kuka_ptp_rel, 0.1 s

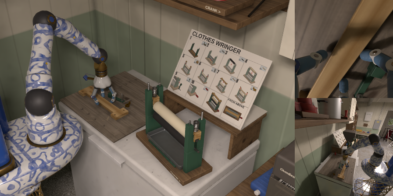R joints -53 44 -42 112 44 41 -15, 463 152 31, 0 0 -100, 100 -1 0, 64, tips 0 -40 147, 34 20 147, -35 20 147. Torso joints 574. Base. Camera -438 -1190 1121, 55 62 -56, 74 -67 -1

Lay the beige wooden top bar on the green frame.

PTP_REL {A1 0.08, A2 0.06, A3 0.07, A4 -0.02, A5 0.05, A6 -0.05, A7 -0.06}
GRIP(63.8)
